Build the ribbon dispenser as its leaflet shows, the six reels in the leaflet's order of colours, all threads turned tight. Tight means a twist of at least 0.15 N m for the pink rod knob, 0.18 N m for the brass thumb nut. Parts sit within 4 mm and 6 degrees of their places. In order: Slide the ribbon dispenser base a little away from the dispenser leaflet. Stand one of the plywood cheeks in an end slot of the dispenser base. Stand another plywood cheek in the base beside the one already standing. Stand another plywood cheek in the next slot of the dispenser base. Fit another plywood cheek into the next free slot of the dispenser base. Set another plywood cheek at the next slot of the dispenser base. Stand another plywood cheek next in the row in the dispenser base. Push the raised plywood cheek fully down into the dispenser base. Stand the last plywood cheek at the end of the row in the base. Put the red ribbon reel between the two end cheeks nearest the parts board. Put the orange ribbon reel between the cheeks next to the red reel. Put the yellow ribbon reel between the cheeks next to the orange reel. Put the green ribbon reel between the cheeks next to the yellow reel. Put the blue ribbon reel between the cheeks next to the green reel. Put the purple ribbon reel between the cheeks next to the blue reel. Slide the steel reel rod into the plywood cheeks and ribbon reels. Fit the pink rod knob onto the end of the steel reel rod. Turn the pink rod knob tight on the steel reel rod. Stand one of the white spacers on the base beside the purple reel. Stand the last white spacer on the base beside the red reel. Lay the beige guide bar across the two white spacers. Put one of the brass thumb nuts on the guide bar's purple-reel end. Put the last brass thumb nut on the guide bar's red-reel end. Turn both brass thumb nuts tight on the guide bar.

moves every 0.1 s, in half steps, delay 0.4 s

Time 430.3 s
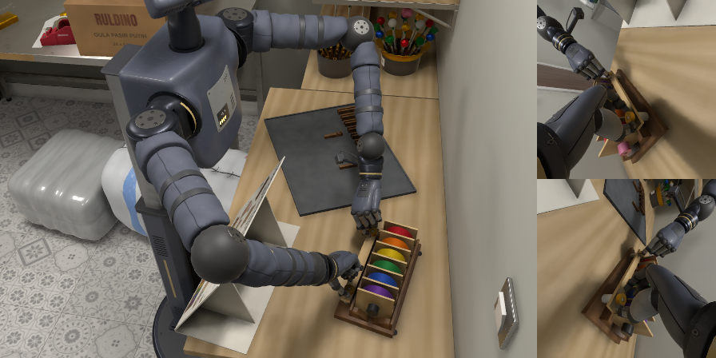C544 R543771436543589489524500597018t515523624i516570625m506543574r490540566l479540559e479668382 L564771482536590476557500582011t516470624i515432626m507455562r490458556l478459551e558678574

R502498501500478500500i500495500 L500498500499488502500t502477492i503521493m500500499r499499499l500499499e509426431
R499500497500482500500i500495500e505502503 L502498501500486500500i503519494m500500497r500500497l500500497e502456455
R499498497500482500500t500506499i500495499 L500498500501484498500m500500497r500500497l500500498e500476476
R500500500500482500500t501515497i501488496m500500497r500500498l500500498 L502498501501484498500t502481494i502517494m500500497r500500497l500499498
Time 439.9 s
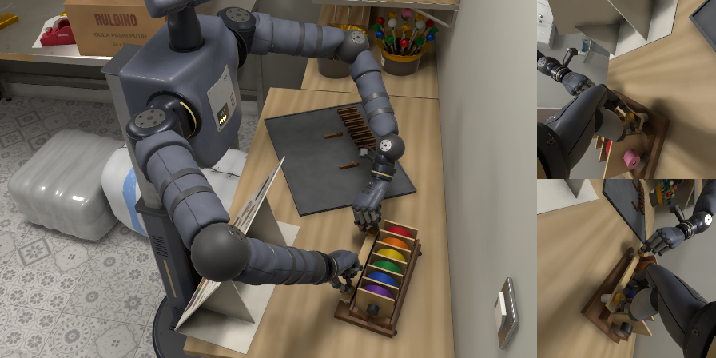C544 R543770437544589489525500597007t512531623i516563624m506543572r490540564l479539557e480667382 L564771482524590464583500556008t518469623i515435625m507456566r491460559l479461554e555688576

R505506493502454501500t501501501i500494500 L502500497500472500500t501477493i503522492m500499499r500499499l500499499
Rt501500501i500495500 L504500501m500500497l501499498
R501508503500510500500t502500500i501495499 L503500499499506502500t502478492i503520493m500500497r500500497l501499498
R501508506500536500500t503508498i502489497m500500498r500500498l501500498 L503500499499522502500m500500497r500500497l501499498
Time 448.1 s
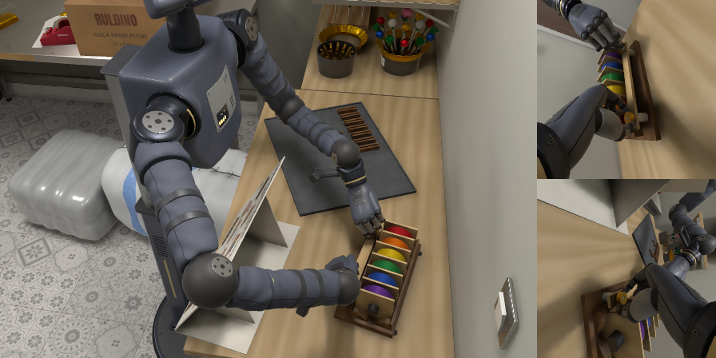C544 R543772436542590513471500596012t515526624i515563625m506543574r490540566l478539559e473684381 L563772481543590497508500600009t516469624i515434625m506457574r490460565l479461559e513739577

R500498507502544501500m500500497r500500497 L507500505499582502500m500500497r500500497l500500498
R499498504500532500500m500500497r500500497l500500498e555444523 L505498503499562502500
R499500502 L502498501499532502500m500500497r499499497l500499498
Rt504523492i503482493m500500497r500501498l500500498
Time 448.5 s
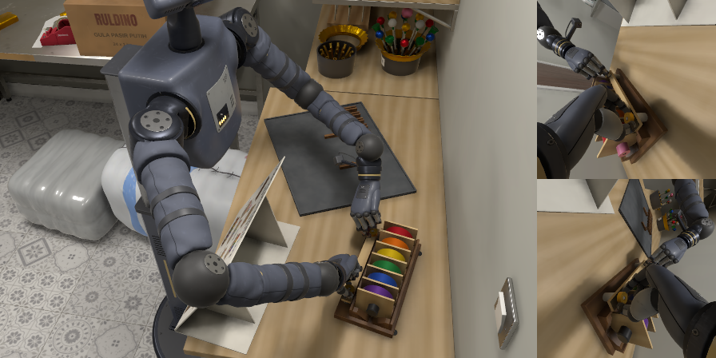C544 R543772436544590496510500600010t514528624i516561625m506544570r490540562l479539556e472678379 L564772482535590474562499578007t516468624i515436625m506456569r491460561l480461555e528729581

R497498501500500500500 L498498499500502500500t500480492i504521492m500500497
hold
Rt504522493m500501498r499501499l500501499 Lm500499498r500499499l500499499
hold
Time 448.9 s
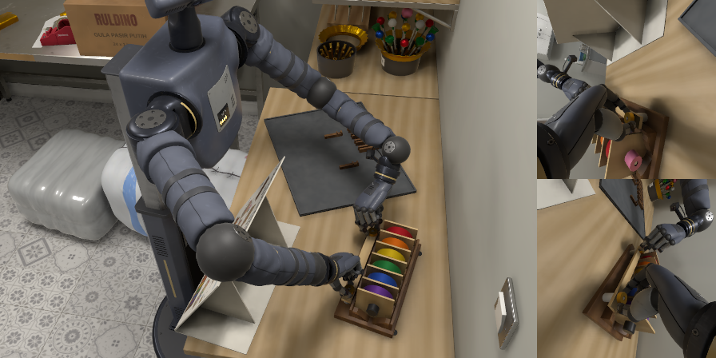C544 R544772436542590486533500594010t514527624i516561624m506544566r490540559l479540553e481667383 L564772482519590461590500544007t516468624i515435625m506456566r491460558l479460553e535724574

hold
Rr500501499l500501499
Lr500499499
hold
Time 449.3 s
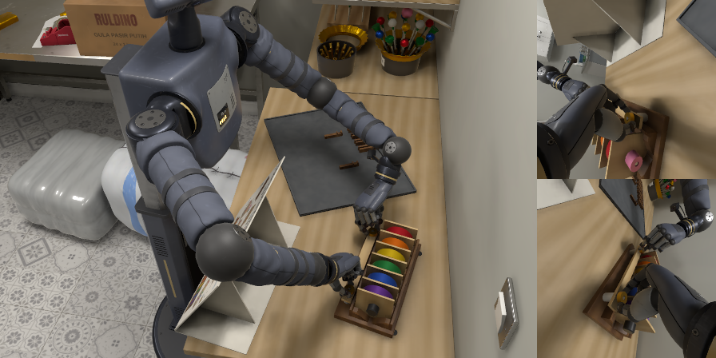C544 R544772436542590486533500594010t515528624i515562625m506544564r490541557l479540552e481667383 L564772482519590461590500544007t516468624i516436625m506456563r490459557l479459552e535724573

L497498501
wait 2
Rt502514496i502488496r500501500 L498498499t499487496i501512496
R498500503500498500500t500502500i500498500r500501500 L498500499500496500500t500498500i500502500
R498500503500486500500t500499500i500501500r500499500 L497498498500478500500t500501500i500499500
R497500501500474500500t500498500i500503500r500499500 L497498498500456500500t500502500i500498500
R498500496500460500500t501498499i500504500 L497500498500438500500t500502500i500496500
R500500493500450500500t501498499i500505500 L496500495500428500500t500502500
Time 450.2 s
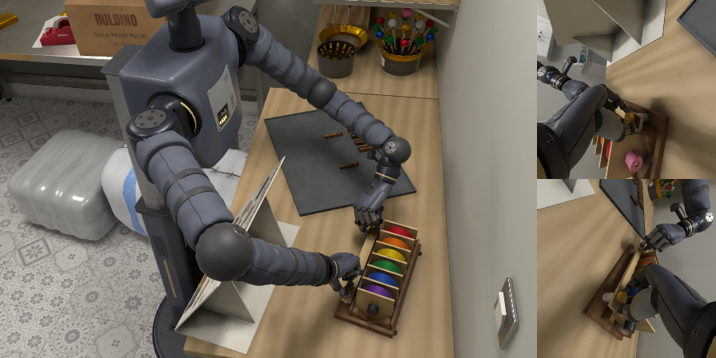C544 R544772436542590486533500594011t515527624i515562625m506545563r490542556l478542550e481667383 L564772482519590461590500544009t516469624i516436625m506455563r490457556l478459551e535724573

R500500490500444500500 L496500495501424498500
R500500493500442500500t500504501i500498501m500499512r500499510l501497509 L496500495500426500500t499497500i499502500m500501511r500502510l501502508e452538510
R502500497500448500500t500510501i500497501 L498500496498436499500t499496500i499504500m500501512l501502509
R503500499500458500500e524508511 L499500497498448499500t499496500
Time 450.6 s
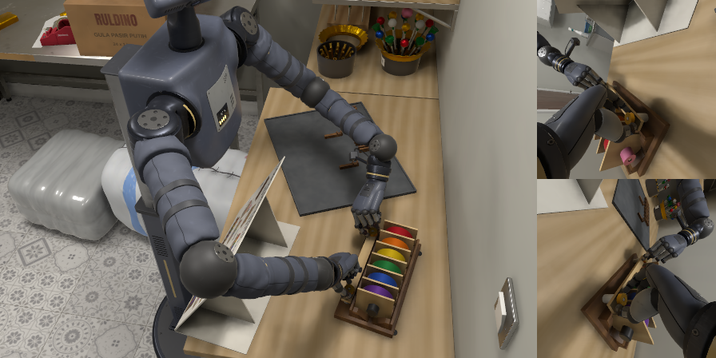C544 R543772436544590495511500599017t515523624i515565625m506545563r490542556l478542550e474675380 L564772482531590470569500572013t516472624i516432625m506455563r490457556l478459551e531727579

R500498500500476500500t500501499 L501498498500470500500t500501500i499500500
Rt500508497i501490497m500500499r500500499l500501500 L500500500500492500500t501494498i501507498m500500499l500500499
R499500504500514500500t501517495i503482494m500500497r500500497l500501498 L501500503500516500500t501486496i502514496m500500497r500500497l500500497
R499500504500530500500t502524492i504477491l501500497 L501502506500534500500t501483495i502516495
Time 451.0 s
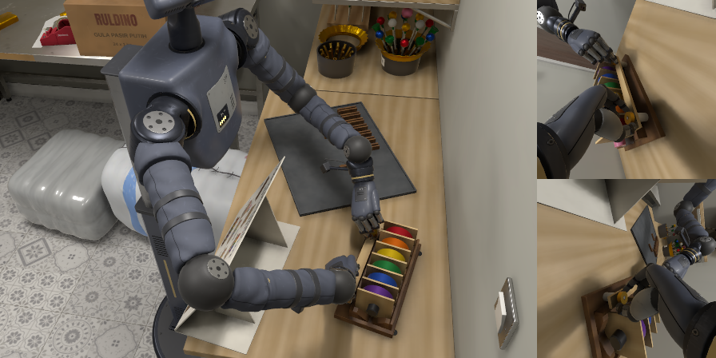C544 R543772435542590512472500596013t516527625i515565626m506543573r490540565l479539558e472684380 L564772481542590488527500596011t515471624i515433626m506457573r490460564l479461558e521734581

R499498504500544500500i503479492m500500497r500500497l501500497 L501502506500552500500m500500497r500500497l501500497
R499500504500554500500t502524492i502479492m500500497r500500497e488472489 L503502507500566500500t501483495i503517495m500500497r500500497
R498500506500560500500m500500497r500500497l500500498 L505500506500576500500t501481494i503519494m500500497l501499498e550464488
R500500507500558500500m500500497r500500497l500500498 L505500506500578500500t501480493i503521493m500500497r500500497l500500498
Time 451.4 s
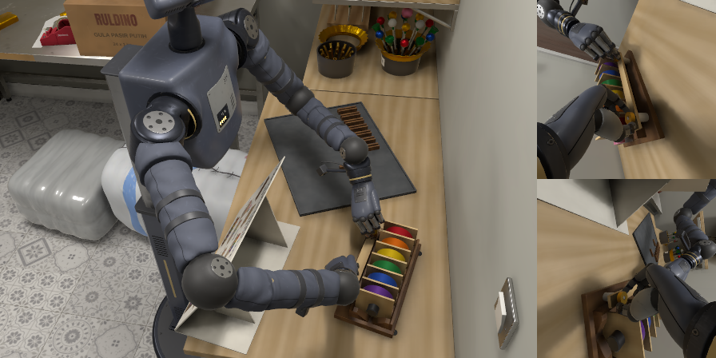C544 R543772436542590512472500596011t516527624i516562625m506544572r490541564l479539558e473684381 L564772481542590488526500597009t516470624i515434625m506456572r490459564l479461558e519735581

R500498510502548501500 L505500503499570502500t501479493i503522492m500500497r500500497l500500498
R500498507503536499500m500500497r500501497l500501498e563432524 L503500502499560502500m500500497l500500498
R501498503500522500500e541462518 L502498501500538500500m500500497r500499497l500499498
R499498502t503524492m500500497l500501498
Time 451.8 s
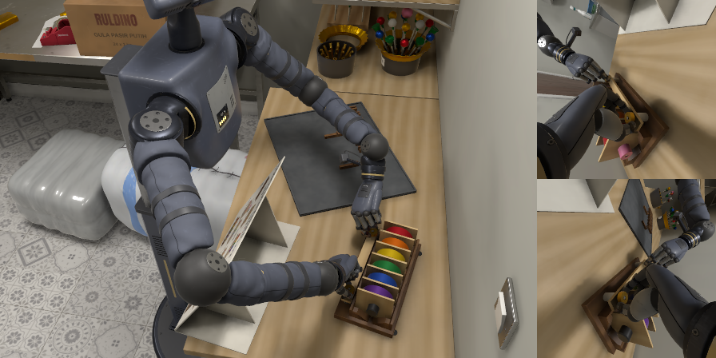C544 R543772436544590495511500599010t515528624i515562625m506544569r490540561l479539555e471679379 L564772482532590470568500573008t516469624i515435625m506456569r490460561l479460555e530728582

Rt503524492m500500497r499501498 Lm500499498l500499499
hold
Lm500499498r499499499l500499499
Rm500501499r500501499l500501499
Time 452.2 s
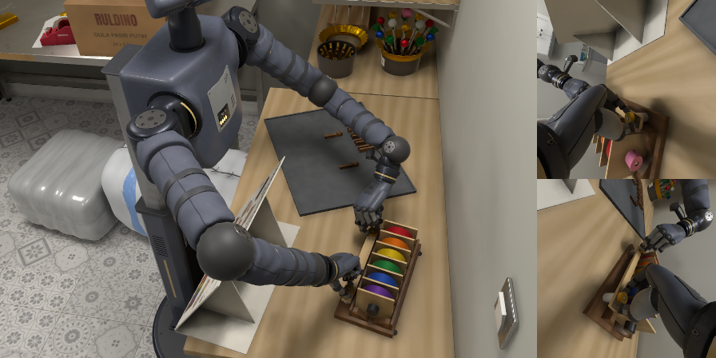C544 R543772436541590486533500594010t515527624i515561625m507544566r490541558l479540553e481667383 L564772482520590460590500545008t516469624i515435625m507456565r490459558l479460552e536723575

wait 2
R497498501t502514496i502489496 Lt500488497i502512497r500499500
R496498502500496500500t500501500i500499500m500499500 L498500499500496500500t500499500i500501500r501500500
R496498502500486500500t500499500i500501500l500499501 L498500499500476500500t500501500i500499500r500501500
R497498501500474500500t500498500i500502500 L497500498500456500500t500502500i500497500r500501500
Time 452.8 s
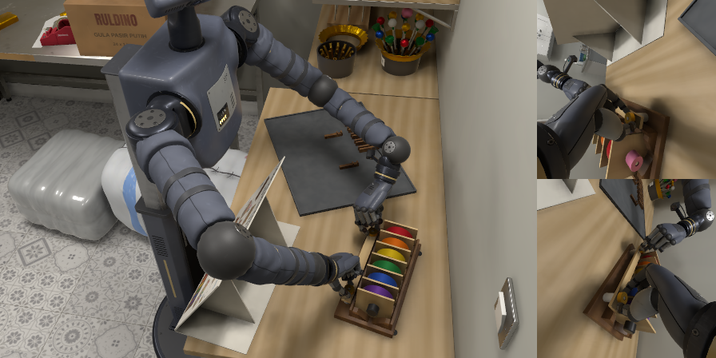C544 R543772436541590486533500594011t515527624i515561625m507545563r490542556l478541551e482666383 L564772482520590461589500545009t516469624i515436625m507455562r490458556l478458551e536723574

R498500496500460500500t500498500i500504500e444564479 L495500497500438500500t500503500i500497500
R498500492500448500500t500497499i500507500m500500502r500499502l501500502 L495502497500426500500t500503500i500497500
R500500493500442500500m500499507r500499504l501498503 L495500497500424500500t500504500m500501503r500500502l500501501
R502500494500442500500t500507500i500496500m499500511r500498510l501498508 L498498496500428500500t499495500i500504500m500501512r500501510l501503509
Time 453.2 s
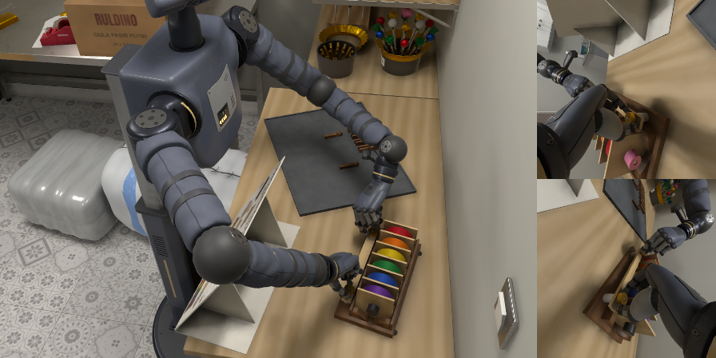C544 R543772437542590489526500596014t515524625i515562625m507544563r490543556l478541551e480668382 L564772482524590463584500555012t516471625i515433625m507455562r490459556l478458551e535723575

R501500498500448500500t500507500i500496500 L498500496500438500500
R501500498500460500500t500507500 L498500496498450499500i500505500e454534486
R500500500500478500500t500502500m500500502l500501501 L501500498498472499500t501497499i501504499
R499500502500496500500t500509498i501491498m500500499r500500499l500501499 L500500500500494500500t502489497i502511497m500500498r500500498l500499498
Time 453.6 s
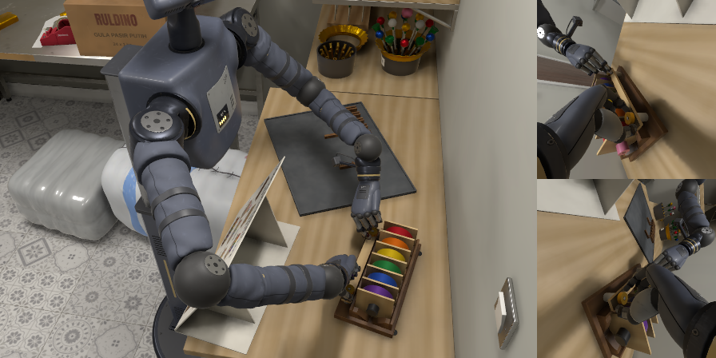C544 R543772436544590505489500599019t515522624i515569625m507543567r490541559l478539554e471681379 L564772481539590481546500589016t515475625i515430625m507456564r490459557l478459552e528729583

R499500504500514500500t501518495i502483495m500500497r500500497l501500497 L502500504500518500500t503482494i503517495m500500497r500500497l501500497
R499500504500530500500t502524492i503479492l501500497 L501500506500538500500t501487496i501511497l501500497
R499498504500546500500m500500497r500500497e483480489 L501500506500554500500t501487496i501512497m500500497r500500497l501500497
R500498507500556500500t502524492i503480492m500500497r500500497l501501497 L503502507500566500500t500485495i501515495m500500497r500500497e549462499
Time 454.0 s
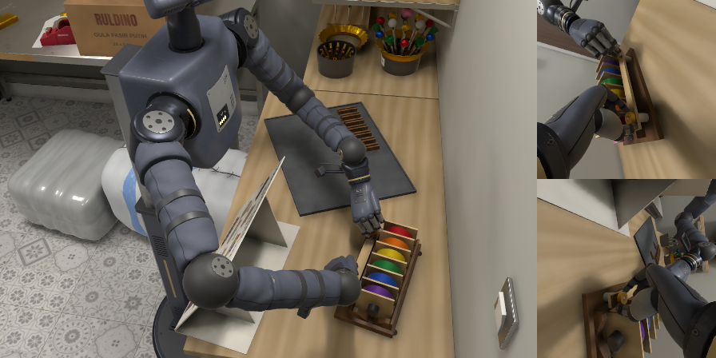C544 R543772435542590515466500594013t515526625i515565625m506543574r490540566l479539560e474684381 L564772481543590492518500598011t515471625i515434625m507456574r490460566l479461560e520735581

R503500507500560500500t501517495i502487496m500500497 L505500506500574500500t500484495i502516495m500500497l500500498
R502500508500556500500t500511497i501493498m500500497r500500497l500500498 L507500505500578500500t500482494i503518494m500500497r500500497l500500498
R502498508503546499500t501514496i502490497m500500497r500500497l500500498 L505500503500570500500t501480493i504520493m500500497l500500498
R502498504503536499500t502517495i502488496m500500497l500500498e557440522 L503498502499558502500t501479492i504521492m500500497r500499497l500499498
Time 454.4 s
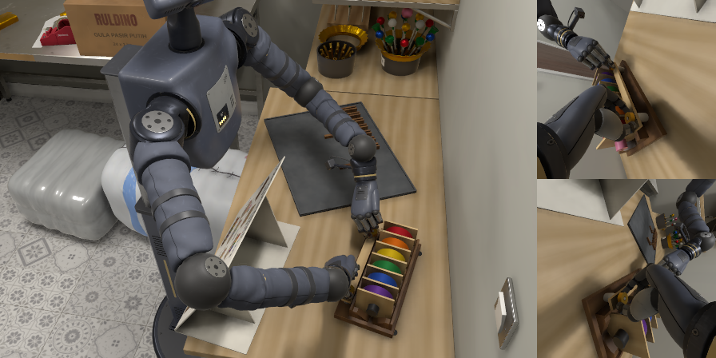C544 R543772436544590504490500600010t515528624i515562625m506544570r490540563l479539557e471682380 L564772482539590480547500588009t516469624i515435625m507456570r490460562l479461556e526730583

R502498501500520500500t503520495i502486496m500500497r500501497l500501498 L502498501499534502500m500500497l500499498
Rt503522494i502484495m500500497 Lt501482494i502518494m500500497r500499498
Rt503524492i503482493m500501498l500501499 L498498499500502500500t500485495i501515495m500499498l500499499
Rt503524492i503480492r499501499l500501499 Lt499491498i500509498m500499498r499499498l500499499
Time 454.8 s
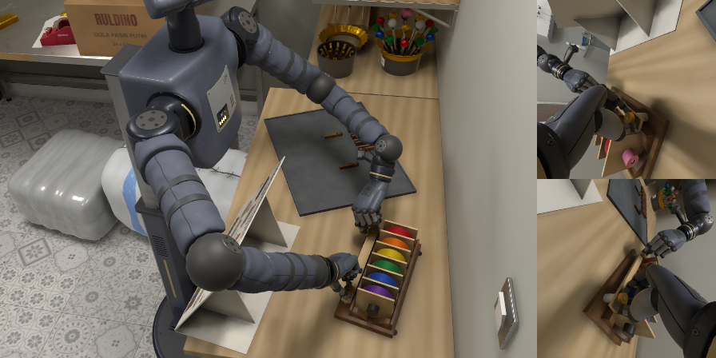C544 R543772436542590489527499596011t514526624i516561625m506544567r490540559l479540553e477671381 L564772482524590463584500554008t516469624i516435625m507456566r490460559l479461553e535723578

Rt502520494i502483494m500501499
Rt501513497i501490497r500501499l500501499 Lt500488496i502511497r499499499l500499499
Rt502516496i502488496r500502499 Lt500485495i502513496r500498500
Rt502519495i503486495 Lt500487496i502511497
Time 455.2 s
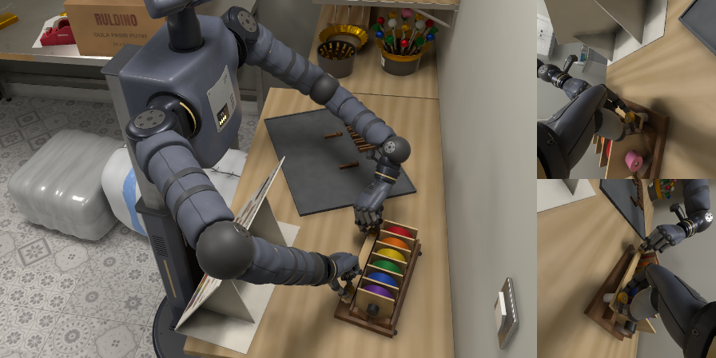C544 R543772436542590486533500594010t515528624i516561625m506544563r490541557l478541552e482666383 L564772482519590461589501545008t516469624i515436625m507456563r490459557l479459552e537722575

Rt502517495i502488496 Lt499490498i501509498r500499500
Rt501519494i502486495 Lt499488497i501511497
Rt501515496i501488496 Lt500490497i501509497
Rt500505499i500496499 Lt500496499i501503499
R503500499500498500500t500499500i500501500 L499500497500496500500t500501500i500499500
R503500499500486500500t500498500i500502500 L499500497501476498500t500502500i500498500
R501500498500474500500t500497500i501503500 L497502498501452498500t500503500i500497500
R498502496500460500500t499497500i500504500e444564479 L495502497500434500500t500503500i500497500
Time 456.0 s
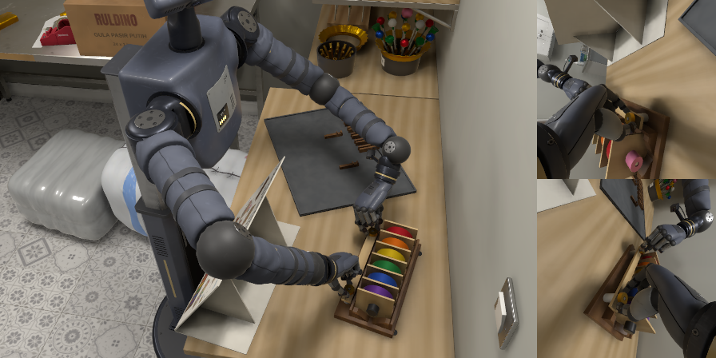C544 R543772436542590486533500594011t516527625i516562625m506545563r490543556l478542551e482666383 L564772482519590461589501545010t516470624i515435625m507455562r490457556l478458551e537722575

R497502493500448500500t499498499i500506500m500499505r500498504l500498504 L495500497500424500500
R499500494500442500500t499500499m500499506r500499503l500499503 L495500497500422500500t500503500m500501504r500501502l500500502e455532523
R500500493500442500500t499508499i499497500m500499511r500497510l501498508 L496500495500426500500t499495500i500504500m499501512r500503510l501503509
R502498497500448500500t499506500i499497500 L497498493497434501500
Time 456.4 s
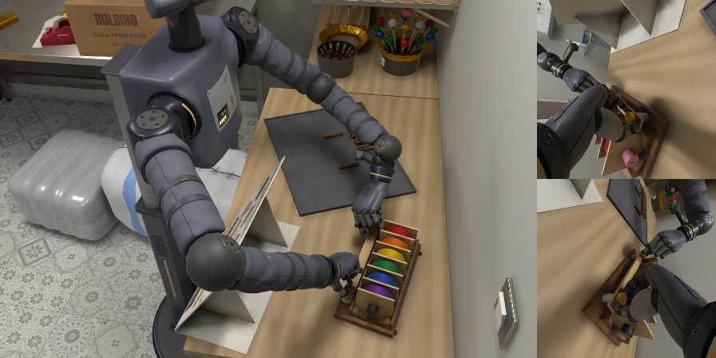C544 R543772436543590491520500598017t516523625i516564625m506545563r490543556l478542551e477671381 L564772481528590467576500565014t516473624i515432625m507455562r490457556l478458551e535723578

R499500497500458500500t500505500i499496500r500499506l501499505 L501498496498446499500i500504500
R500500500500476500500t500499500i500496500 L500500500500470500500t500497499i500503499
R499500502500496500500i500496500 L499500502500494500500t501489497i501511497m500500498r500500498l500499499
R499500504500516500500t500505499i501496499 L501500503500518500500t502482494i502517494m500500497r500500497l501500497
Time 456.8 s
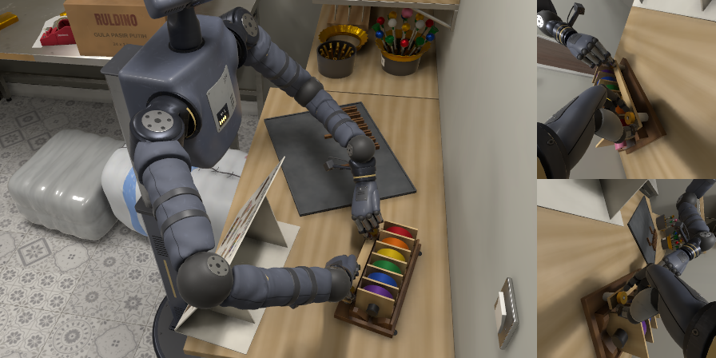C544 R543772436543590509479500598015t515526624i515567625m506543571r490540562l478540556e472682380 L564772481541590486532500595013t516473625i515432625m506457570r490459562l478460556e526730583

R499500504500532500500t501515497i502489497m500500497r500500497l500500498 L499500504501538498500t502481494i503518494m500500497
R499500504500546500500t502523493i503483493e479482488 L501502506501556498500i503519494m500500497r500500497l501499497
R499500504500556500500t503524493i503481493m500500497r500500497l501500497 L503500507502568501500t501481494i503520494m500500497r500500497l501500497e550458505
R498500506500558500500t504524492i503481493m500500497r500500497l501501497 L503500507501574503500t502479493i503521493m500500497
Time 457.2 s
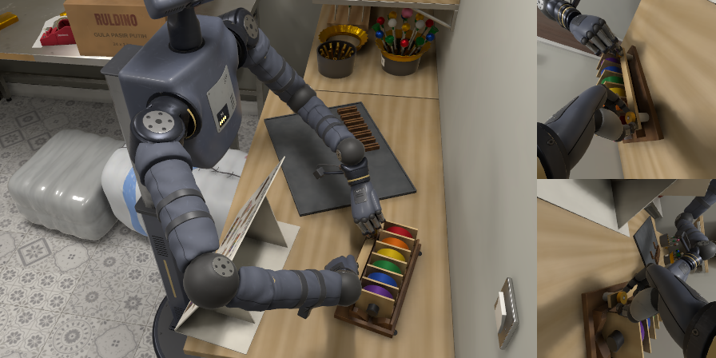C544 R543772436542590515467500594013t515525624i515564626m506544574r490540566l479539559e474684381 L564772481543590493516501599010t515470624i515434625m506456573r490460565l479461559e521734581

R500500507500556500500m500500497r500500497 L504500505499576502500m500500497r500500497l500500498
R499498509502546501500m500500497r500500497l500500498 L504500505499570502500m500500497l500500498
R498498506502536501500m500500497r500500497l500500498e561436525 L504500505500558500500m500500497r500499497
R499498502500520500500 L501500503500534500500m500500497l500499498
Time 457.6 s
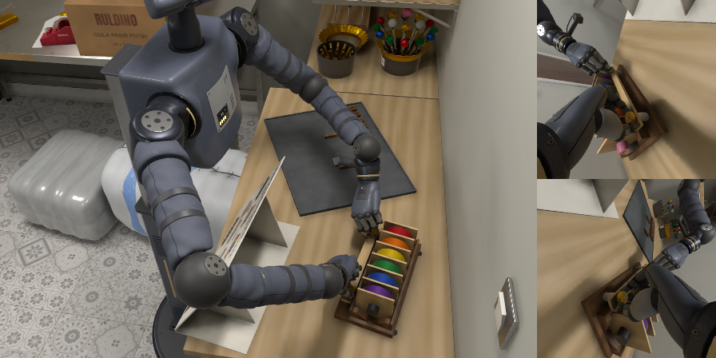C544 R543772436544590499502500600009t514528624i516562625m506544571r490540563l479539557e471681379 L564772481537590476555499583008t515469624i515435625m506456569r490460561l479461555e530727584

Rt506524492m500500497r500501497l500501498
Lt502479492m500499498r500499499
Rt506524492m500500497l500501498
Lr500499499l500499499
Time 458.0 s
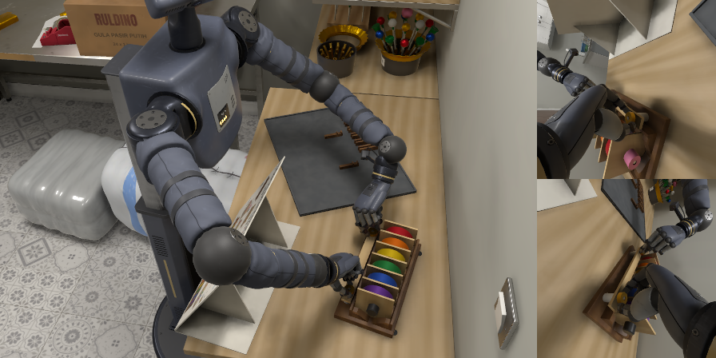C544 R543772436541590487532499595010t513528624i516561625m506544567r490540560l479540554e480668382 L564772481522590462587500550008t515469624i515435625m506456565r490460558l479461553e537721577

Rm500501498r500501499l500501499
hold
Lr499498499l500499500
Rr499501499
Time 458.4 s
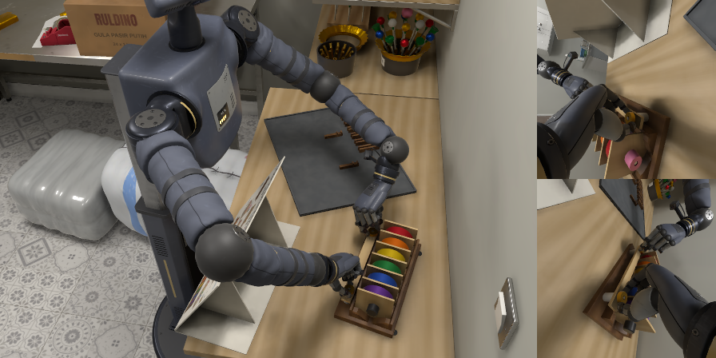C544 R543772436542590486533500594009t514528624i516562625m507544564r490541557l478541552e481667383 L564772482521590462587500549009t515469624i515436625m506455563r490459557l479460552e538720576

hold
Rt504518494i501486495
Rt501506499i500495499r501500500
R496500502500496500500t500499500i500501500
R498500503500480500500t500498500i501502500
R497500501500460500500t501497500i501503500
R497500493497440501500t501498499i500505500e442576482
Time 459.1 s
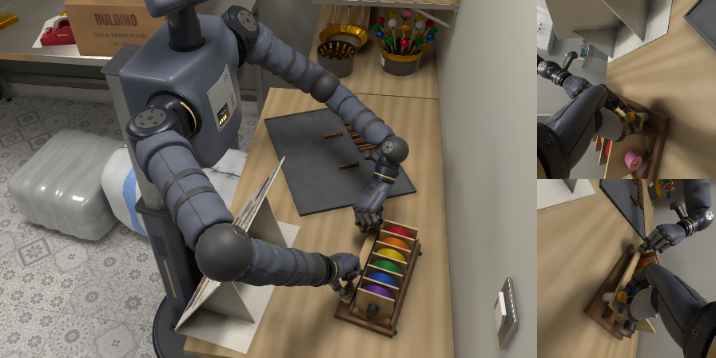C544 R543772436542590486533500594010t514528624i515562625m507545563r490542556l478542551e481667383 L564772482521590462587500549009t515469624i515436625m506455563r490457556l478458551e538720576

R499500487498428499500t501504500i499498501m500499511r499498510l501497509e475560497
R500498493502430501500t501502500i499497500
R501498498502440501500t500501500
R500498500500464500500t500503499i500497499l500500502
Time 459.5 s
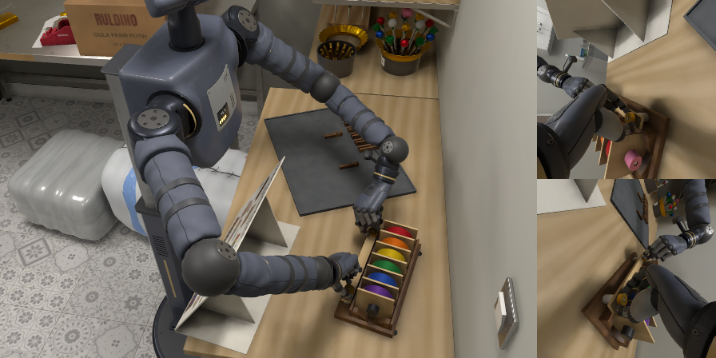C544 R543772436543590494513500599017t514523625i516564625m507545563r491542556l478542551e475673380 L564772482521590462587500549009t515469624i515436625m506455563r490457556l478458551e538720576

R500500500500492500500t501512497i502490497m500500499r500500499l500501498
R499500502500522500500t502520495i503483494m500500497r500500497l501500497
R497498505500546500500t502522494i503479492l501500497
R497498505500562500500m500500497r500500497l501500497e480470486
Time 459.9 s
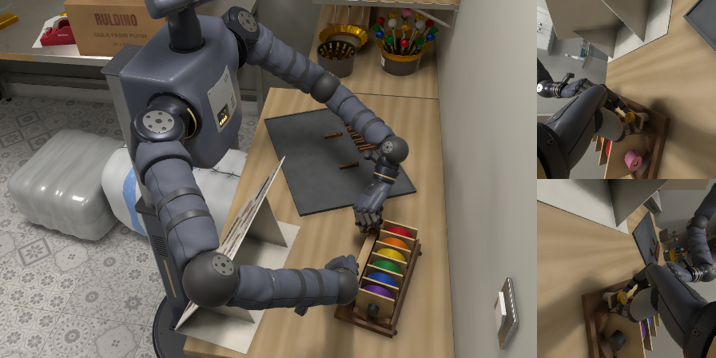C544 R543772436542590515467500594013t515525624i515563625m507544573r490540566l479539560e474683381 L564772482521590462587500549009t515469624i515436625m506455563r490457556l478458551e538721576

R499500509500570500500t503522493i504479492m500500497r500500497
R499498509500566500500m500500497l500500498
R499498509501556498500t503519495i503482494r500500498l500500498
R497498505500536500500t502508498i500493498m500500501r500501500l500500499
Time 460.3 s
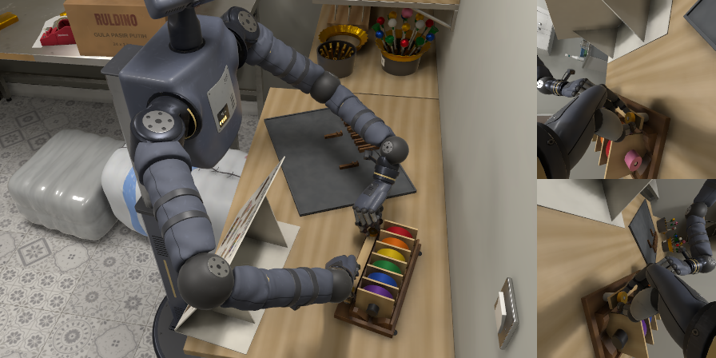C544 R543772436543590506487500599010t514528624i515561625m507544571r490540563l479539557e472683380 L564772481521590462587500549009t515470624i515436625m506455563r490457556l478458551e538721576

R496498502500512500500t501501500i499502500r500500501l500500501
R496498502500486500500t501499500i499503500
R496500499500466500500t501499500i499504500e433570471
R497500493497450501500t501499499i499505500e431586477
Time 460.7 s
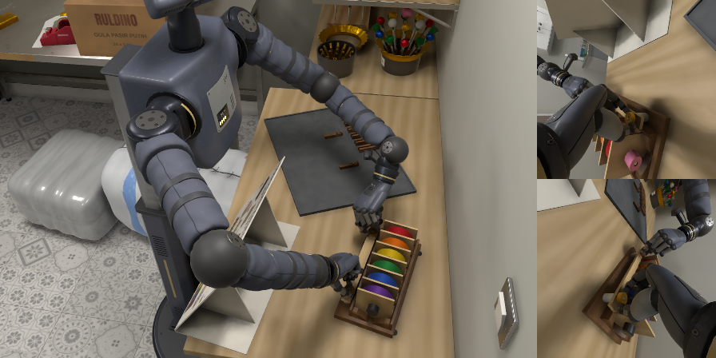C544 R543772436542590487530500595010t513527624i517560625m507544568r490540560l479539554e479669382 L564772481521590462587500549009t515470624i515436625m506455563r490457556l478458551e538721576

R498500489500436500500t501499499e457574492
R501498491500430500500t502505499i500499500m499499505r500500504l500500504e489552505
R502496497501434498500t502512498i501491498m499499503r500500503l500500503e515534513
R500498500500454500500t502520496i502483496m500500499r500501500l500501500
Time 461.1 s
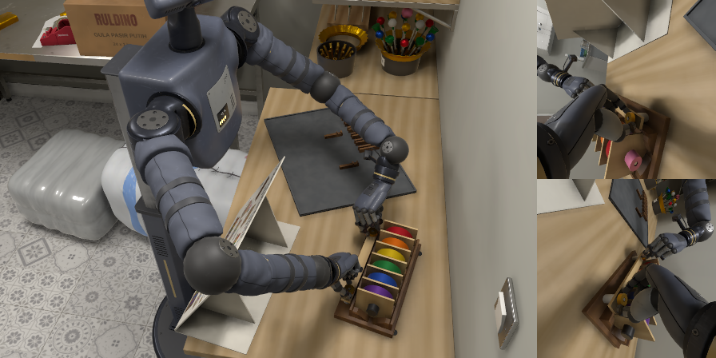C544 R543772436543590493517500599015t513524625i516564625m507544570r490540562l479539555e476672380 L564772481521590462587500549009t515470624i515436625m506455563r490457556l478458551e538721576

R500500500500478500500t502524493i503479493m500500497r500500497l501501497
R498500503500506500500m500500497r500500497
R498500506500534500500m500500497r500500497l501501498
R497500508500554500500m500500497r500500497l500500498e477480487
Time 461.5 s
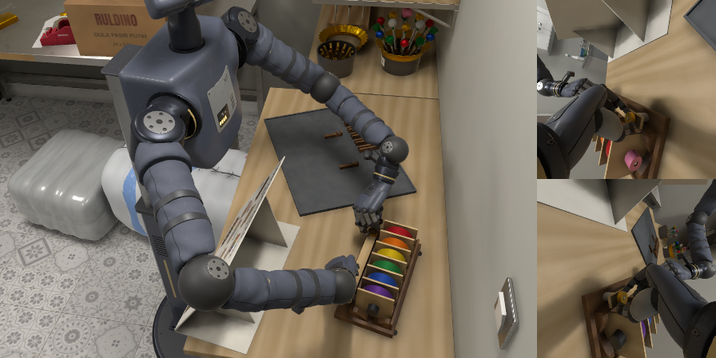C544 R543772435542590513470500595011t515527624i515564625m506543573r490540564l478539558e472684380 L564772482521590462587500549009t515470624i515436625m506455563r490457556l478458551e538721576

R497500508499564502500m500500497l500500498e491462489
R499500509500564500500m500500497r500501497l500500498e517446497
R500500507501552498500e539438507
R499498509503536499500m500501497l500501498
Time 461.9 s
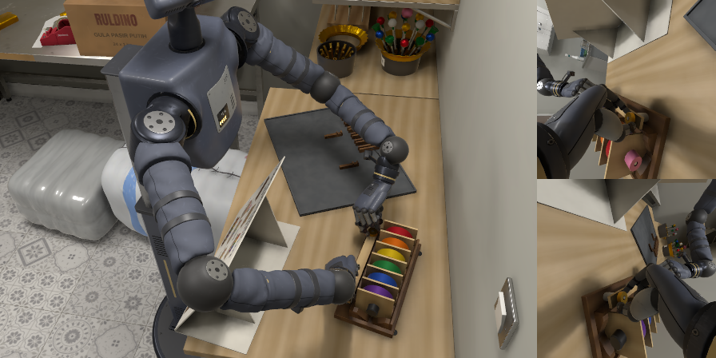C544 R543772436543590508481500598010t515528624i515562625m506543568r490540561l479541555e471685380 L564772482521590462587500549009t515470624i515436625m506455563r490457556l478458551e538721576

R500498507503528499500e556440521
R499498504500522500500t502512497i502491497m500500499e541462518
Rt500501500i500501500m500499501l500499501
R498500503499492502500t500499500i500502500
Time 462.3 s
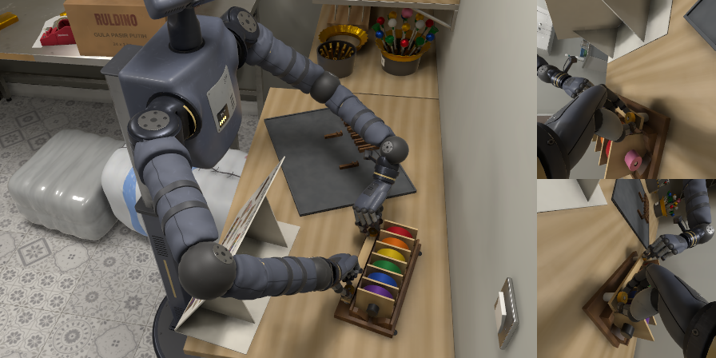C544 R543772436543590491521500598010t514528624i515562625m506543565r490541558l479541553e474675380 L564772482521590462587500549009t515470624i515436625m506455563r490457556l478458551e538721576

R497500501500470500500t500498500i500503500
R499500494500448500500t500498499i499504500m500500501e438572477
R500500490498432499500i499504500
R500498493500428500500t501502500i500498501m500500510r500499509l501499507
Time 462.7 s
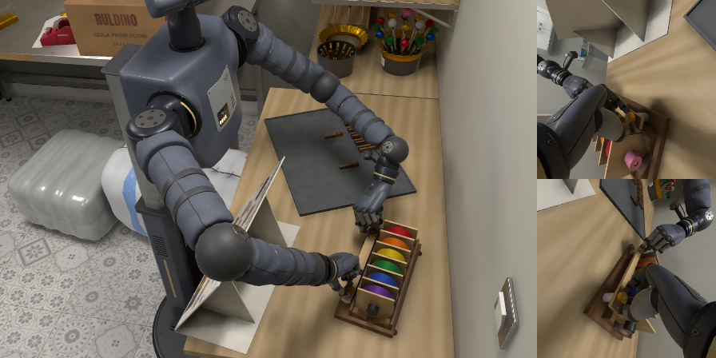C544 R543772436542590486532500595012t514526625i516563625m506543564r490541557l478541552e481667383 L564772482521590462587500549009t515470624i515436625m506455563r490457556l478458551e538721576

R502498494500434500500t501500501
R501498498500452500500
R500500500500478500500t501503500i500497499
R499500502500508500500t501511498i501491497m500501499r500500499l500500499e501492498
